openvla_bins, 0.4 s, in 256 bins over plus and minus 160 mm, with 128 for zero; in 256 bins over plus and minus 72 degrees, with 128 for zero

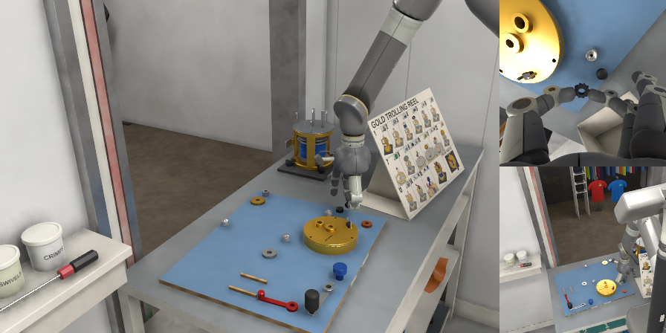R 280 103 1352, 4 93 37, 0 -37 93, 20, tips 0 -24 158, 30 95 176, 0 19 160, -30 94 176. Base. Camera 1522, -4 -91 -41

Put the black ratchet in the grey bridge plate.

103 71 175 132 170 147 9 128 128 128 128 128 128 128 128 128 128 128 128 128 128 128
